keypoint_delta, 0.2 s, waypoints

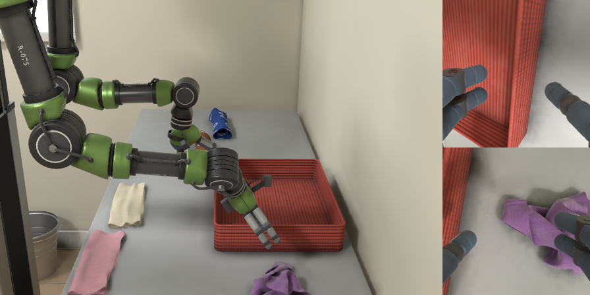R 109 680 1153, 54 84 0, 19 -13 -97, 72, tips 0 -46 146, 12 42 147, -12 43 147. L -46 655 1479, 50 87 -1, -87 50 1, 53, tips 0 36 145, 12 -35 146, -12 -34 147. Base. Camera 1587, 0 37 93, 100 0 0

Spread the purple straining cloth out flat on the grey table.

R511522497513492496489507504t500504500i500498500m500497500 L500500500496502500504498500t500500500i500500500m500500500 B500500500
